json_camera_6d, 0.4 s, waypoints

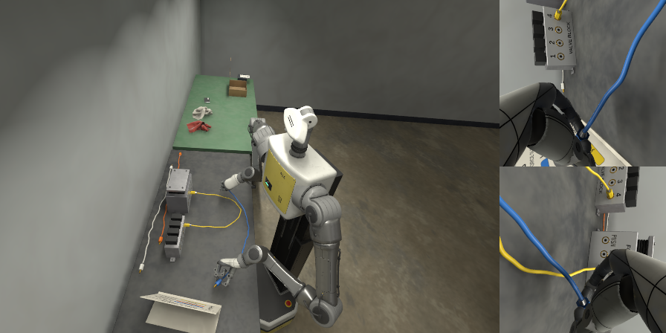R -160 122 1613, -46 7 88, -77 46 -44, 3, tips 18 38 122, 19 65 122, 7 49 67, -11 47 60. L -138 530 1147, -43 90 -5, 82 36 -45, 3, tips 18 -39 122, 19 -66 123, 7 -49 67, -11 -47 60. Base. Camera 2108, 10 -75 -65
{"right": {"position": [-0.160, 0.122, 1.613], "rotation": [0.436, 0.886, 0.157, -0.772, 0.458, -0.441], "gripper": 0.003, "thumb": [0.018, 0.038, 0.122], "index": [0.019, 0.065, 0.122], "middle": [0.007, 0.049, 0.067], "ring": [-0.011, 0.047, 0.060]}, "left": {"position": [-0.138, 0.530, 1.147], "rotation": [0.384, 0.231, 0.894, 0.819, 0.362, -0.446], "gripper": 0.003, "thumb": [0.018, -0.039, 0.122], "index": [0.019, -0.066, 0.123], "middle": [0.007, -0.049, 0.067], "ring": [-0.011, -0.047, 0.060]}, "base": [0.000, 0.000, 0.000]}

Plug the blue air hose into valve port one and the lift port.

{"right": {"position": [-0.231, 0.137, 1.583], "rotation": [0.606, 0.733, 0.308, -0.519, 0.658, -0.546], "gripper": 0.000, "thumb": [0.023, 0.071, 0.103], "index": [0.025, 0.036, 0.103], "middle": [0.007, 0.050, 0.067], "ring": [-0.011, 0.047, 0.060]}, "left": {"position": [-0.213, 0.485, 1.187], "rotation": [0.578, 0.347, 0.739, 0.574, 0.471, -0.670], "gripper": 0.000, "thumb": [0.022, -0.072, 0.103], "index": [0.025, -0.036, 0.103], "middle": [0.007, -0.049, 0.067], "ring": [-0.011, -0.047, 0.060]}, "base": [0.000, 0.000, 0.000]}
